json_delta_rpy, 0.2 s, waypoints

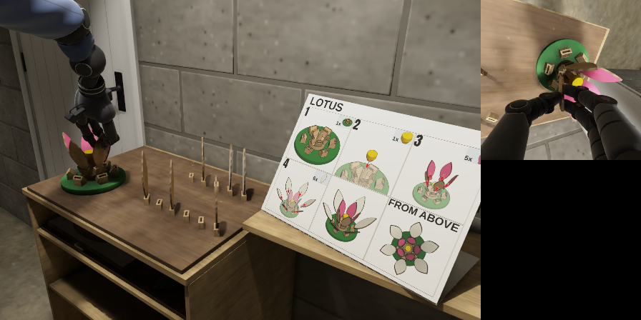R 271 -866 153, 47 4 -88, 63 69 37, 0, tips 0 -9 176, 15 12 178, -15 10 178. Base. Camera -790 -1012 511, 90 -21 -38, -22 -98 1

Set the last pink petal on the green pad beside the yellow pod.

{"arm": {"position": {"x": 1.1, "y": 1.6, "z": -5.3}, "thumb": {"thumb_x": 0.0, "thumb_y": 24.0, "thumb_z": -13.0}, "index": {"index_x": 0.0, "index_y": -21.0, "index_z": -9.7}, "middle": {"middle_x": 0.0, "middle_y": -20.0, "middle_z": -10.0}}}
